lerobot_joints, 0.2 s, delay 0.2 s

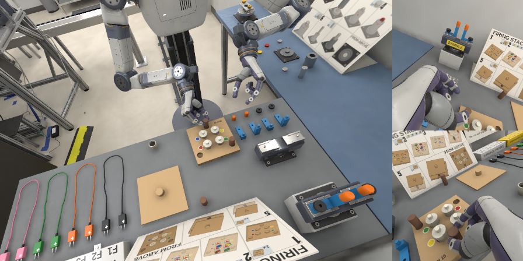R joints 14 19 -54 115 -30 -76 127, 514 -31 63, 60 51 -62, 64 -76 0, 9, tips 15 28 124, 16 61 125, 7 44 67, -10 41 59, -22 40 54. L joints 43 49 -60 126 10 -64 127, 561 104 194, 44 -68 -59, -84 -55 0, 21, tips 15 -22 124, 15 -72 126, 6 -43 74, -10 -40 66, -22 -39 59. Torso joints 764. Base. Camera 939 -105 665, -54 4 -84, 27 95 -13
{"right_j1.pos": 13.6, "right_j2.pos": 19.3, "right_j3.pos": -53.9, "right_j4.pos": 115.0, "right_j5.pos": -30.3, "right_j6.pos": -76.3, "right_j7.pos": 126.9, "right_grip.pos": 9, "right_thumb_x.pos": 14.6, "right_thumb_y.pos": 28.2, "right_thumb_z.pos": 124.2, "right_index_x.pos": 15.5, "right_index_y.pos": 60.6, "right_index_z.pos": 125.5, "right_middle_x.pos": 6.9, "right_middle_y.pos": 43.6, "right_middle_z.pos": 66.6, "right_ring_x.pos": -10.3, "right_ring_y.pos": 41.4, "right_ring_z.pos": 59.3, "right_little_x.pos": -21.7, "right_little_y.pos": 40.5, "right_little_z.pos": 54.1, "left_j1.pos": 43.3, "left_j2.pos": 48.7, "left_j3.pos": -59.6, "left_j4.pos": 126.0, "left_j5.pos": 10.5, "left_j6.pos": -63.8, "left_j7.pos": 126.9, "left_grip.pos": 22, "left_thumb_x.pos": 14.9, "left_thumb_y.pos": -21.7, "left_thumb_z.pos": 124.4, "left_index_x.pos": 15.4, "left_index_y.pos": -71.9, "left_index_z.pos": 125.7, "left_middle_x.pos": 6.1, "left_middle_y.pos": -43.3, "left_middle_z.pos": 74.1, "left_ring_x.pos": -10.2, "left_ring_y.pos": -39.7, "left_ring_z.pos": 65.6, "left_little_x.pos": -21.7, "left_little_y.pos": -39.4, "left_little_z.pos": 59.2, "t1.pos": 763.8, "forward.pos": 0.0, "left.pos": 0.0, "turn_left.pos": 0.0}

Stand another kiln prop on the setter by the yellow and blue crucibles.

{"right_j1.pos": 13.3, "right_j2.pos": 19.0, "right_j3.pos": -53.9, "right_j4.pos": 114.4, "right_j5.pos": -30.9, "right_j6.pos": -76.2, "right_j7.pos": 127.4, "right_grip.pos": 0, "right_thumb_x.pos": 15.5, "right_thumb_y.pos": 34.8, "right_thumb_z.pos": 122.7, "right_index_x.pos": 16.5, "right_index_y.pos": 55.5, "right_index_z.pos": 124.1, "right_middle_x.pos": 6.8, "right_middle_y.pos": 43.6, "right_middle_z.pos": 66.4, "right_ring_x.pos": -10.5, "right_ring_y.pos": 41.6, "right_ring_z.pos": 59.0, "right_little_x.pos": -21.2, "right_little_y.pos": 40.5, "right_little_z.pos": 54.2, "left_j1.pos": 43.3, "left_j2.pos": 48.7, "left_j3.pos": -59.6, "left_j4.pos": 126.0, "left_j5.pos": 10.5, "left_j6.pos": -63.8, "left_j7.pos": 126.9, "left_grip.pos": 22, "left_thumb_x.pos": 15.1, "left_thumb_y.pos": -21.3, "left_thumb_z.pos": 124.4, "left_index_x.pos": 15.3, "left_index_y.pos": -71.5, "left_index_z.pos": 125.6, "left_middle_x.pos": 6.0, "left_middle_y.pos": -43.5, "left_middle_z.pos": 74.1, "left_ring_x.pos": -10.2, "left_ring_y.pos": -39.7, "left_ring_z.pos": 65.3, "left_little_x.pos": -21.5, "left_little_y.pos": -40.0, "left_little_z.pos": 58.7, "t1.pos": 763.8, "forward.pos": 0.0, "left.pos": 0.0, "turn_left.pos": 0.0}
